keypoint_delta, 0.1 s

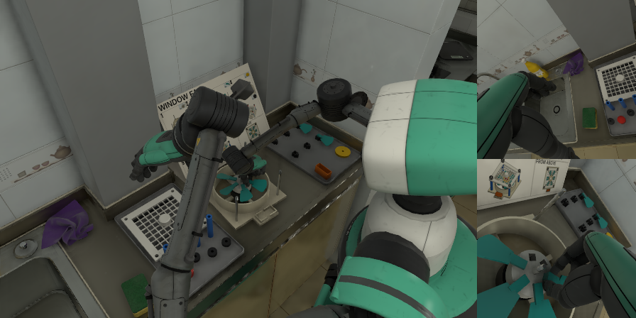R 39 866 819, 9 100 2, 39 -5 92, 2, tips 16 34 124, 16 58 125, 7 45 63, -10 42 56, -22 41 51. L -108 472 446, 0 100 0, 87 0 -49, 96, tips 15 12 123, 21 -106 124, 4 -106 125, -13 -107 122, -28 -104 102. Base. Camera 1719, 0 69 73, 100 -1 0

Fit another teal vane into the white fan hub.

R500500499499501496503501504t500499500i500501500m500500500r500500500l500500500 L501500500 B500500500
